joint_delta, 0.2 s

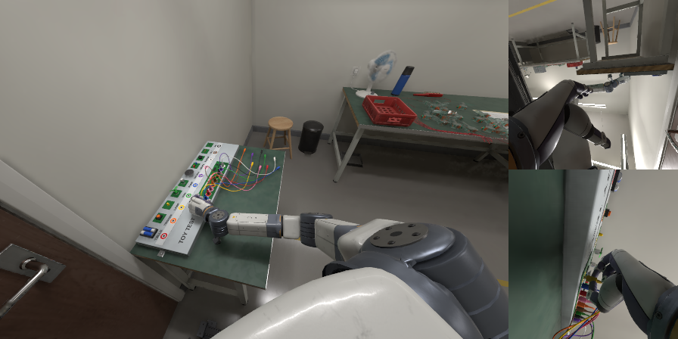R joints 29 20 -63 83 -36 -40 9, 636 -62 801, 81 -39 -43, 46 89 6, 0, tips 17 36 106, 19 56 108, 6 45 63, -11 43 56, -22 41 51. L joints -41 13 11 53 144 -107 56, 91 278 746, 68 -20 70, -24 85 47, 96, tips 15 12 123, 21 -106 124, 4 -106 125, -13 -107 122, -28 -104 102. Torso joints 731. Base. Head -30 44. Camera 119 -40 1446, 62 -35 -70, -50 -87 0

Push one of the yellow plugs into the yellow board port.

R494496501484486511512501t504522486i505478483m500500500r500500500l501499501 L499500500504500503502500 B500500500 E501500
